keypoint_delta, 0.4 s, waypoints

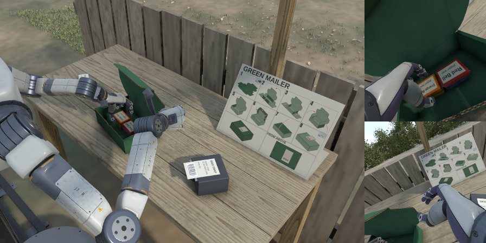R -53 759 969, -23 53 81, 96 0 27, 32, tips 15 23 125, 23 70 125, 6 70 125, -10 40 66, -21 38 59. L -267 910 1132, 7 100 5, -80 9 -60, 61, tips 15 -9 125, 24 -85 126, 7 -85 126, -10 -40 66, -21 -39 59. Base. Camera 956, 0 64 77, 100 1 0

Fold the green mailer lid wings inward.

R503505497498495502497495503t500500500i500500500m500501500r500500500l500500500 L497447503519498513483502484t500488500i500513500m500514500r500500499l501500499 B500500500
